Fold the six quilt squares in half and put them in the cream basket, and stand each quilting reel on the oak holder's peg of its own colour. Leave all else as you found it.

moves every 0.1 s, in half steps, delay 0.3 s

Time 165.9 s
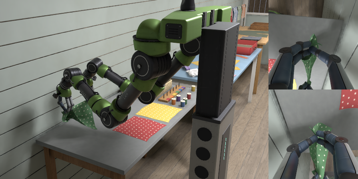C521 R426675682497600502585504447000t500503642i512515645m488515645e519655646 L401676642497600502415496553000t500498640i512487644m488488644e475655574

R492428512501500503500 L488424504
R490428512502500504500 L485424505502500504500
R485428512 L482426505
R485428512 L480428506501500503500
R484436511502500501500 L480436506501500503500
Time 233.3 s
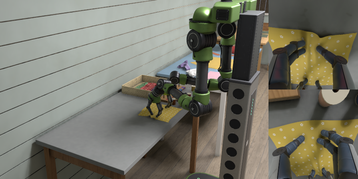C521 R554723761500600500586500448036t500469646i512527647m488515646e654674740 L533723725500600500415500552026t500515645i512472647m488473646e591674642

Rt500501500m500499500 Lt500495500
Rt500515496i500489497m500489495 Lt500494500
Rt500528490i500479493m500480490 Lt500493497i500506499m500505499
Rt500535484i500472490m500473486 Lt500480489i500517496m500516496
Rt500526487i500477491m500479490 Lt500470480i500527491m500526491
Rt500516493i500485495m500483493 Lt500474481i500527490m500526490
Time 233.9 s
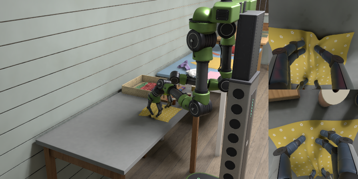C521 R554723761500600500586500448023t500476644i512523646m488508645e654674740 L532723725500600500415499552022t500510646i512471647m488473646e591674642

Rt500515493m500482492 Lt500480486i500521492
Rt500516492i500488496m500482491
Rt500518491i500487495m500481490
Rt500519490i500487494m500481489 Li500520492m500522492
Rt500520489i500487493m500480489
Ri500486493m500479488
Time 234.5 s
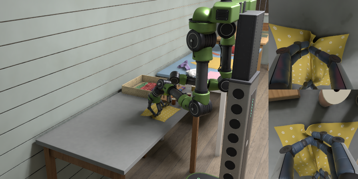C521 R554723761500600500586500448000t500493639i512504641m488497642e655674740 L532723725500600500415500552000t500497639i512482644m488482644e591674642

R502498501t500521488 L501500498t500479485m500522491
R502490501i500485492 L501492498i500520492
R502480501 L501480498
R501466498 L501466498
R501454498 L500452500
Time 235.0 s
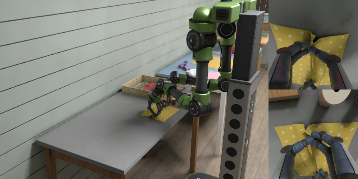C521 R554723761500600500586500448000t500493640i512503642m488495643e655674740 L532723725500600500415500552000t500497640i512483644m488482645e591674642

R501446498 L500446500
R501444498t500520489 L502444501
R500444500 L503444499
R500444500 L503444499
R501444498t500520488i500483491 L501444498
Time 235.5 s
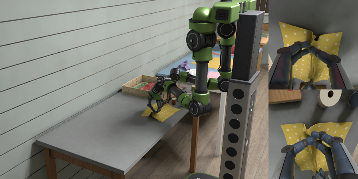C521 R554716761500600500586500448000t500495639i512503642m488494643e654674741 L532716725500600500415500552000t500497640i512483644m488482645e591674642

R503444499 L501444498
R503444499 L501446498
R503446499 L501444498t500482488i500519492m500519492
R500444500 L501444498
R500444500 L501444498
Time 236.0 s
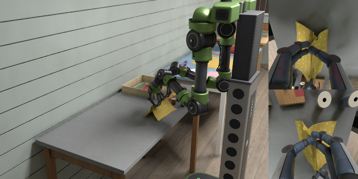C521 R554705761500600500586500448000t500496640i512503643m488494644e651674741 L532705725500600500415500552000t500493638i512485644m488486644e590675644

R502444501 L501446498t500482487i500521491m500518492
R499444502 L497444501
R484442511500502500500 L482442510t500481486m500519491
R464440519502502501500 L463440521
R447440530501502503500 L446440529501500503500i500522490
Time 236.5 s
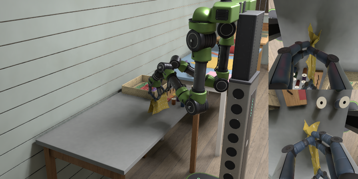C521 R554695761500600500586500448000t500496640i512503643m488494644e647675741 L532695725500600500415500552000t500492638i512484645m488488644e587675648

R439442535 L438442534
R438444536501502503500 L437444535502502504500
R438448536503502502500 L438448536
R440454537503502502500 L438456536502502504500
R437462538502502504500 L436462537
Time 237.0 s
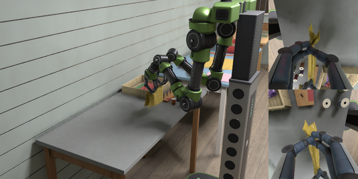C521 R547682765499600500585501448000t500496640i512503643m488494644e633674744 L525682729499600501415499552000t500492639i512484645m488488644e580674660

R436470540502502504500 L435470539502500504500
R433476540504500505500 L432474539502500504500
R432478542504500505500 L432478542503500507500
R432480542 L431480541
R432482542504500505500 L432482542504500505500
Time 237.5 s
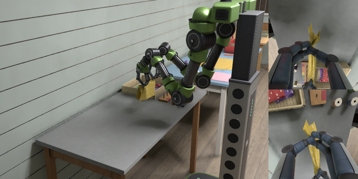C521 R533673773497600501585503447000t500496640i512503643m488494644e617670748 L511673737498600502415497553000t500492639i512484645m488488644e569670672

R432482542 L430482543504500505500
R431484544503500507500 L430484543504500505500
R430484545 L429484544
R429486547503500507500 L429486544504500505500
R429486547 L427486546503500507500
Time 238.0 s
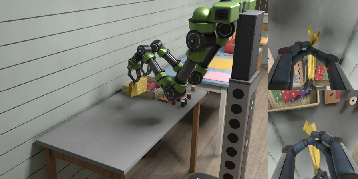C521 R519669782495600503585506447000t500496640i512503643m488494644e605664752 L496669746495600503415494553000t500492639i512484645m488488644e560664681

R426488548504500505500 L426488548503500507500
R426490548504500505500 L426490548503500507500
R425492549503502507500 L425492549504500505500
R428494549503502507500 L426494548504500505500
R436496544 L434494543
